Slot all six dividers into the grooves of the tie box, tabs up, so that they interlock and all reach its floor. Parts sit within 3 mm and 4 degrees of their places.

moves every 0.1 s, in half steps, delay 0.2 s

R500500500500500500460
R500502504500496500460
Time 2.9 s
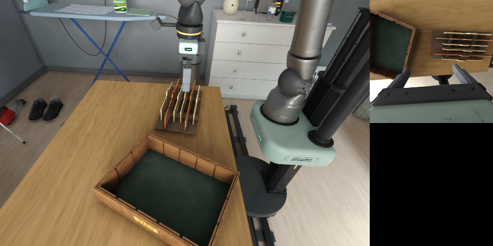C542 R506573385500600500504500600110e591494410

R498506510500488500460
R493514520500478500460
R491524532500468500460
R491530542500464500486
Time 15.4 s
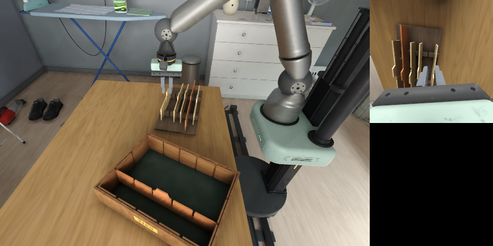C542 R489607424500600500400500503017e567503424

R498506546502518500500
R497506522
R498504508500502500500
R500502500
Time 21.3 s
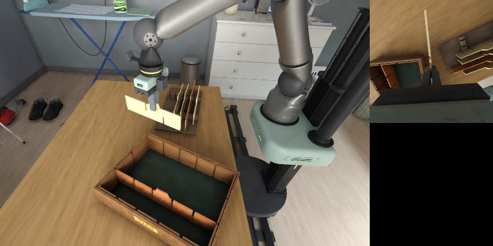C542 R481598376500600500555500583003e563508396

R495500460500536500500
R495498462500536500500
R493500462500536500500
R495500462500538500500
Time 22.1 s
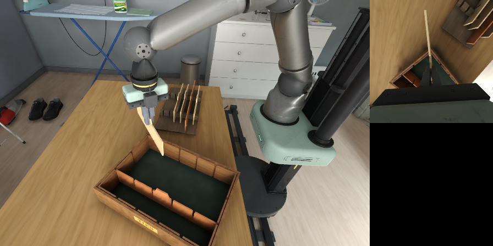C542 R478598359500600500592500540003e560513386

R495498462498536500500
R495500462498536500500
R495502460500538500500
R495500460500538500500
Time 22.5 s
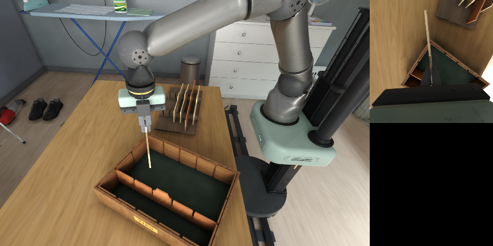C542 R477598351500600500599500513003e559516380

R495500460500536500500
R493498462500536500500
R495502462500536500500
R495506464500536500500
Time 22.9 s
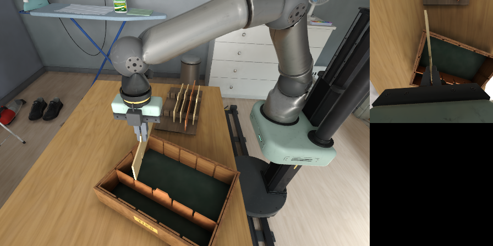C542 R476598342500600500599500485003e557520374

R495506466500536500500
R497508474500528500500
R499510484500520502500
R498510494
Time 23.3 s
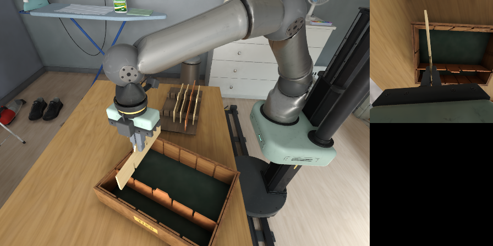C542 R475599334500600500591500458003e556525369

R500512498500504500500
R500508500
R500504500
hold
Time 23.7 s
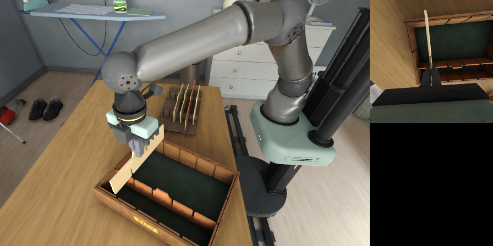C542 R474601333500600500588500452003e556526368

hold
hold
R500508502
R500514502500498498500
R500516500
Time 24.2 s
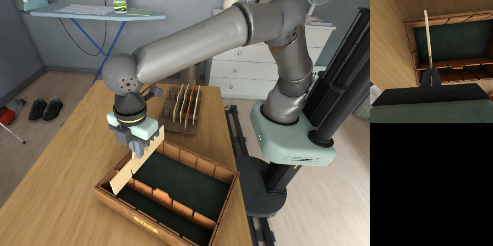C542 R474602333500600500588500452003e556526368

R500514500
R500514500
R500516500
R500524500
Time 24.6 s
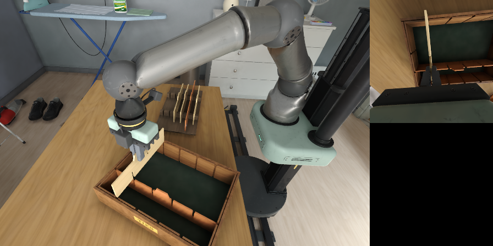C542 R474605333501600500588499453003e555527368

R500532500
R500540500
R500544500
R500544500
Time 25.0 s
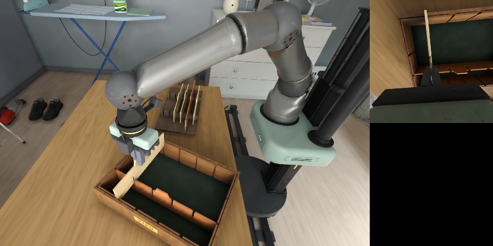C542 R474612333501600500588500453003e554529367

R500540500
R500530500
R500518500
hold
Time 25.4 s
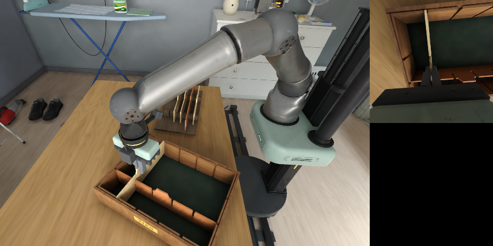C542 R474621333501600500588499453003e553531366

R500502500
hold
hold
R500502500500500500513
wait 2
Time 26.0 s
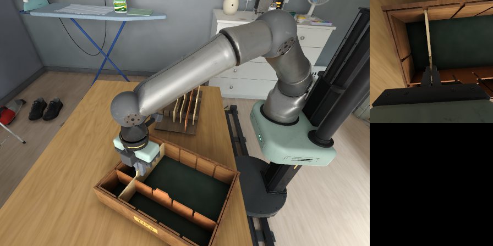C542 R474622333501600500588500453006e552532366

hold
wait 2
R500486500
R500470500
R500448502500500502500
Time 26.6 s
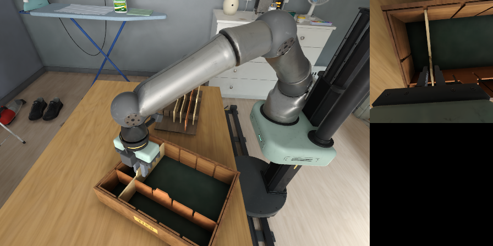C542 R474621333501600500588499453016e553531366

R502434506
R507442524500498500500
R512464546500494500500
R518484571500492500500
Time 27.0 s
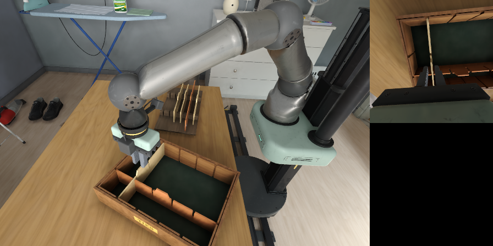C542 R475609335500600500588500453016e556526369

R523494587500490498500
R527498595500490498500
R527500597500492500500
R527500599500492500500
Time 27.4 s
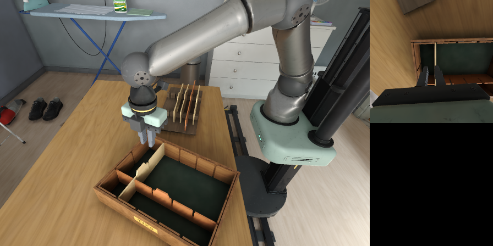C542 R480606353500600500591500459016e561516378

R525500599502490500500
R527500597502490500500
R527500597500492498500
R525498599500492498500
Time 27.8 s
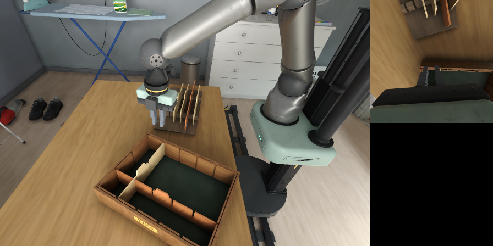C542 R486607375500600500594500466016e567508388

R527500599500490500500
R527500597500490500500
R527500597500492500500
R525500597502492500500
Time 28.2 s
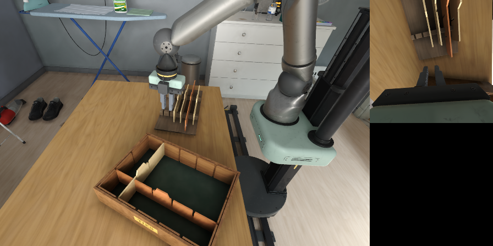C542 R492607396500600499596500473016e571503398

R527500597502492500500
R525502593500492500500
R523504587500490500500
R516506563500492498500
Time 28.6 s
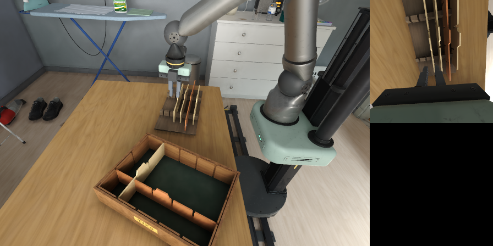C542 R498607418499600500598501479016e574500406

R509506538500496498500
R503506518
hold
R500502500
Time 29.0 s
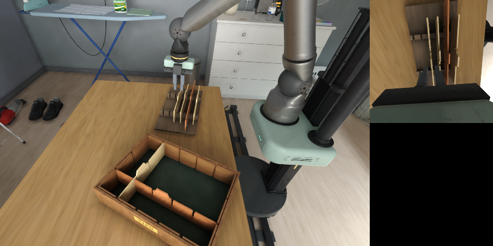C542 R501608427500600499599500483016e574500409

hold
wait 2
R500520500
R500540498502498502500
R500548498
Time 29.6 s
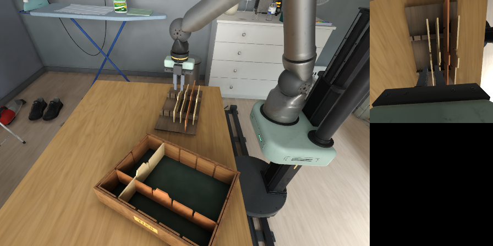C542 R501609427500600500599500483016e573500409

R500546500500500500500
R500538502
R500524500
hold
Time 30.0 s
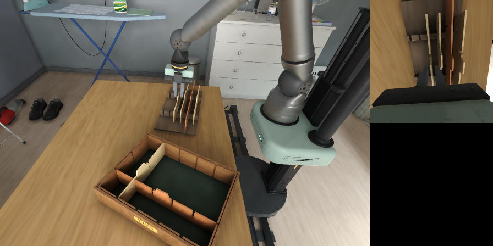C542 R501619427500600500599500483016e568503408

R500502500
R500500500500500500484
hold
hold
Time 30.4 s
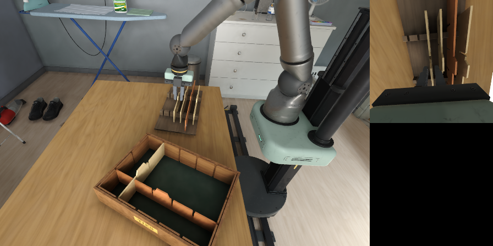C542 R501621427500600500599500483016e567503408

hold
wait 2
R500484500
R500466500
R500442500
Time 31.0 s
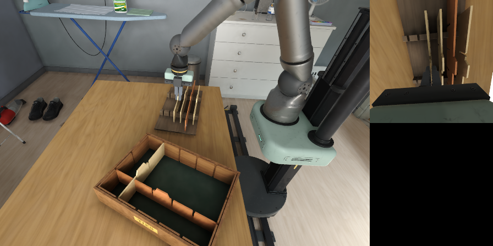C542 R501621427500600500599500483003e568503408

R500426500
R500420498
R498428494
R497450474500504498500
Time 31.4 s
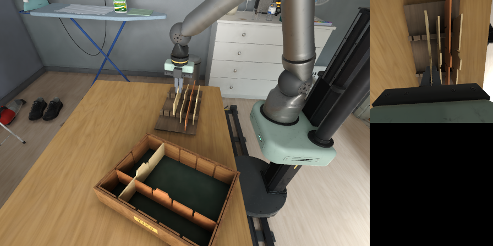C542 R501607427500600500599500483003e576499409

R496474452500506500500
R491490426500508500500
R489496406500508500500
R488502396500508500500
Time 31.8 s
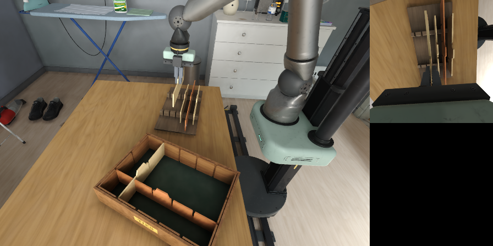C542 R500598420500600500598500480003e580498407

R490502394498510500500
R488500396498510500500e491510460
R488500396500508500500
R488500394500508500500
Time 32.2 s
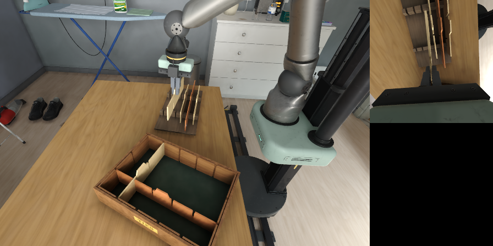C542 R498598400500600500597500474003e579499402

R490500396500510500500
R490500396500510500500
R488500394498508500500
R488500396498508502500
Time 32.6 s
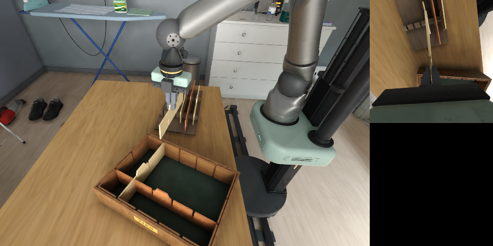C542 R494597374500600500594500466003e575503390

R488500396500510502500
R490500396500510500500
R488502396500508500500
R489504400500508500500
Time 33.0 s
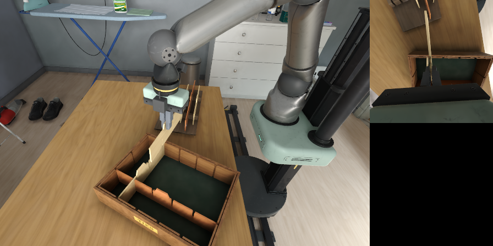C542 R491597350500600500591500460003e570509379

R489508408500508500500
R492510434498508500500
R495510458
R497508480500502502500
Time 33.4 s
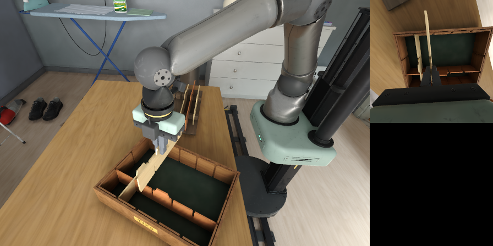C542 R489599329500600501589500454003e566518369

R498510494
R500508500
R500504502
R500502500
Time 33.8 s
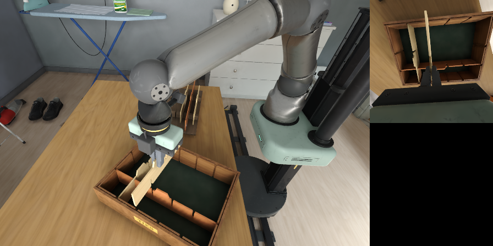C542 R488601325500600500588500452003e565519367

hold
hold
R500508502
R502514502498500498500
R502516500
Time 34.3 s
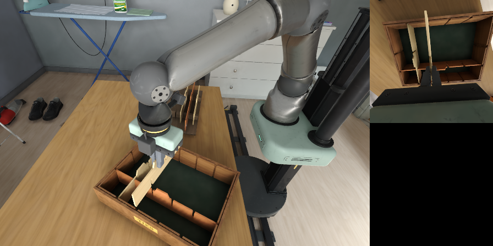C542 R488601326500600500588500452003e565519367

R500514500
R500514500
R500516500
R500524500
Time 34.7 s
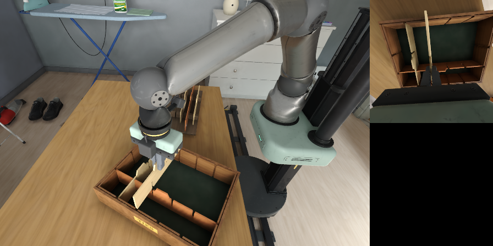C542 R488605326501600500588499452003e564520367

R500532500
R500540500
R500544500
R500544500500500500500
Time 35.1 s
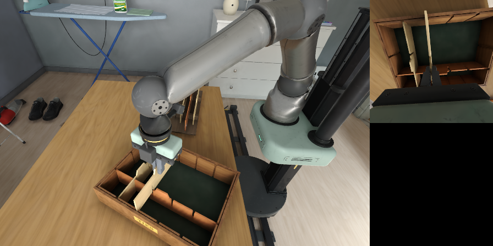C542 R488611326500600500588499452003e563522366

R500540500
R500530500
R500518500
R500508500
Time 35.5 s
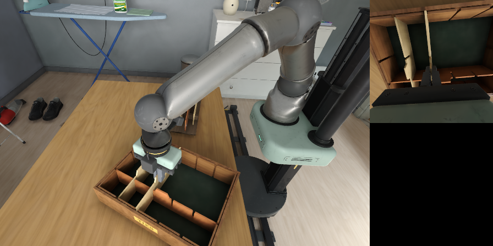C542 R488620326501600500588499452003e561525364

hold
hold
R500502500500500500513
hold
hold
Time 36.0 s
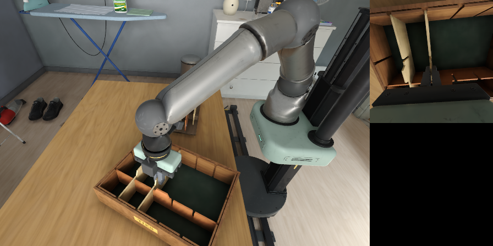C542 R488621326500600500588499452003e561525364

hold
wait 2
R500484500
R500466500
R500444504
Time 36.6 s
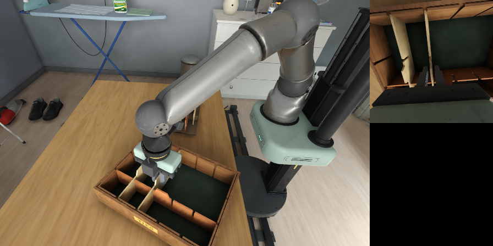C542 R488622326501600500588499452016e561525364

R502432510
R507444532500496500500
R512468558500492500500
R515488587500492500500
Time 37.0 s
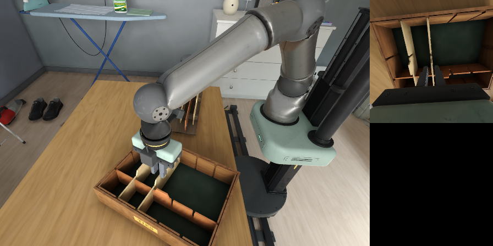C542 R489609327500600499588500453016e565519368

R517496601500492500500
R518498605502492500500
R520500607502490500500
R520500607500490500500
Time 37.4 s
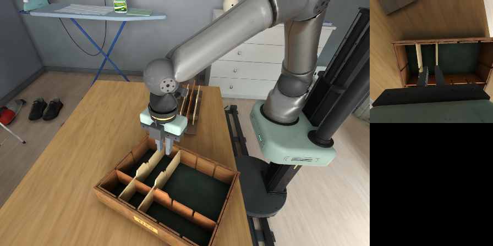C542 R492606347500600500591500458016e570510379

R518500609500492500500
R518500607500492500500
R520500607500490498500
R518498607502490498500
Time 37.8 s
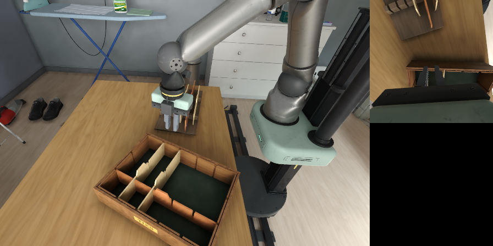C542 R497607371499600500594500465016e575503390

R518500607502492500500
R518500607500492500500
R520500607500492500500
R518500607500492500500
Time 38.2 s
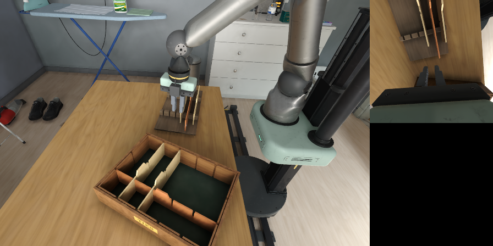C542 R501607394500600500596500472016e578499400

R518500607502490500500
R518502603502490498500
R519504595500492498500
R511506572500494500500
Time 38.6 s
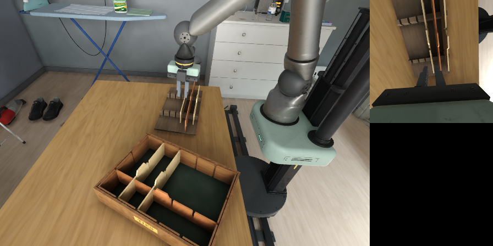C542 R506607418500600500598500479016e581497408

R508506544500496500500
R503506520
R500504506
R500502500502500500500
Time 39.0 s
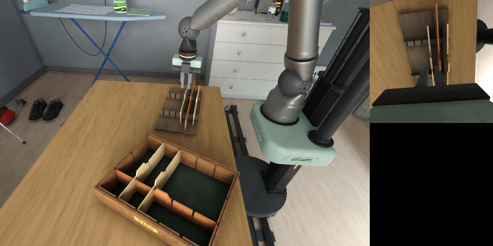C542 R509608431500600499599500483016e580498411

hold
hold
hold
R498520500
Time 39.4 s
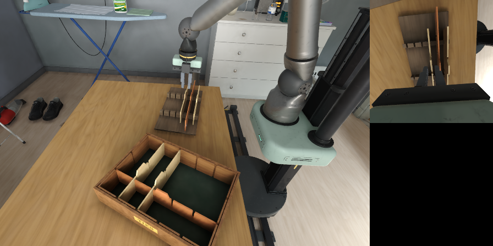C542 R509608432500600500599500483016e580498411

R498540500
R500550500
R500548500
R500536498
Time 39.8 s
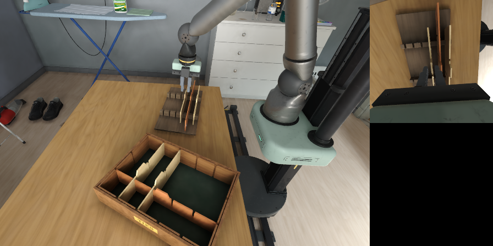C542 R509615432500600500598500483016e575499410

R500522500
R500510500
hold
hold
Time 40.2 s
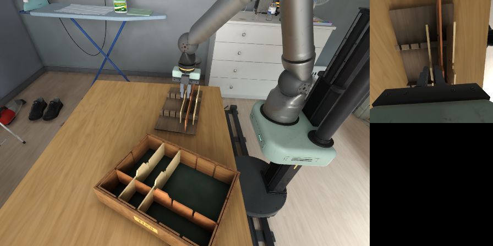C542 R508621431500600500599500483016e571501410

R500500500500498500484
hold
hold
hold
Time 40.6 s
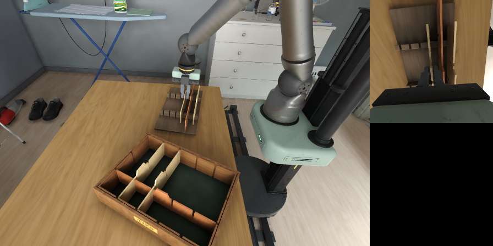C542 R508621431500600500599500484003e571501410

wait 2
R500484500
R500466500
R500440500
R500422500
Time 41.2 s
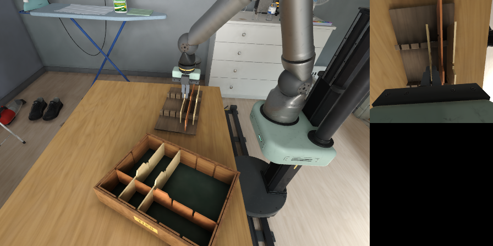C542 R508619431500600500599500484003e574500410

R502418500
R500428498500496500500
R498452486500486500500
R497476472500476500500
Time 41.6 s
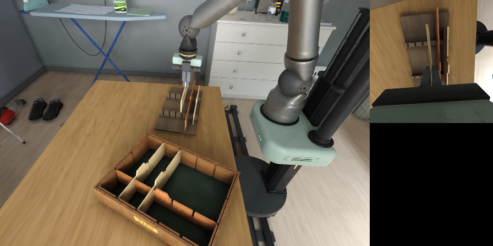C542 R509602431500600500599500484003e584496411

R497492458500468500500
R498498450500464500500
R498500446500462500500
R498500446498462500500
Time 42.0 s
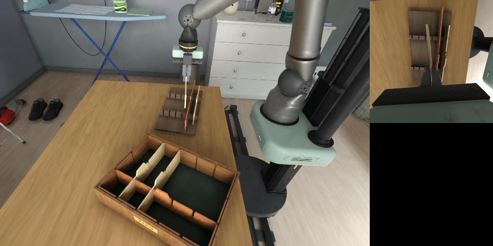C542 R508597424500600500600500504003e587495411

R498500446498462500500
R498500446500462500500
R498500446500462500500
R498500446500464500500
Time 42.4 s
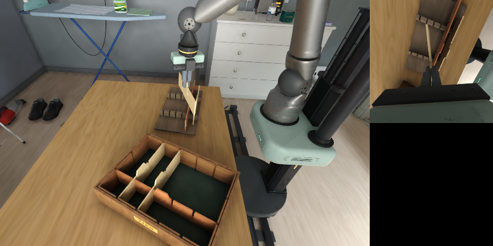C542 R507598412500600500594500533003e587495409

R498500446500464500500
R498500446500462500500
R498500446500462500500
R498500446500462500500
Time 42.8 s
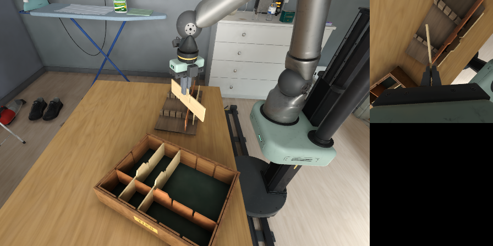C542 R507597400500600500581500558003e586496407

R498500446500462500500
R496500446498464500500
R496500446498464500500
R498500446500462500500
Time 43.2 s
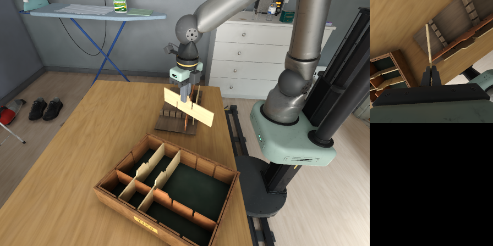C542 R506598388500600500561500579003e584497404

R498500446500462500500
R498500446500462500500
R498500446500462500500
R498500446500464500500
